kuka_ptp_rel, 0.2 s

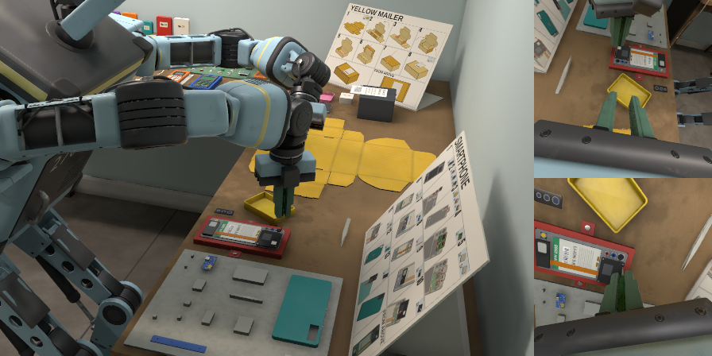R joints 138 3 -113 75 -68 74 126, 550 13 77, 1 0 -100, 87 49 1, 8. L joints 113 55 -79 97 -57 67 -59, 529 180 126, -4 -72 -70, -100 6 0, 20. Torso joints 345. Base. Camera 728 -940 676, -19 86 -48, 97 24 4

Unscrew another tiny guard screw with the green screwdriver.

R: PTP_REL {A1 -0.08, A2 -0.06, A3 0.01, A4 -0.04, A5 -0.05, A6 -0.04, A7 0.14}
R: GRIP(0.0)
